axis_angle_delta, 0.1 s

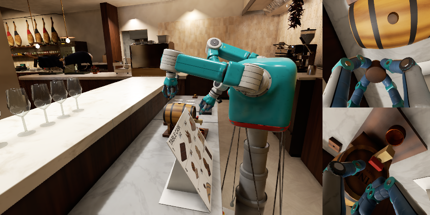R 340 -67 174, 53 8 -85, -17 99 -2, 50, tips 0 -32 123, -17 0 79, 0 32 123, 10 0 102. L 512 40 287, 13 -9 -99, -73 -68 -3, 24, tips 0 18 122, 19 0 121, 0 -20 122, -19 0 122. Base. Camera -48 1062 555, 50 -82 -28, -86 -51 -4

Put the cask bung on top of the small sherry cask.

right position: 0.0 0.0 0.0; gripper: 5.0; thumb: 0.0 0.0 0.0; index: 0.0 0.0 0.1; middle: 0.0 0.0 0.0; ring: 0.3 0.0 -0.4
left position: -1.4 -5.2 -0.9; rotation: -0.24 -0.03 0.97 10.3; gripper: 1.0; thumb: 0.0 -2.7 -1.9; index: -3.6 0.0 -2.7; middle: 0.0 3.7 -2.8; ring: 3.7 0.0 -2.8
base: 0.0 0.0 0.0
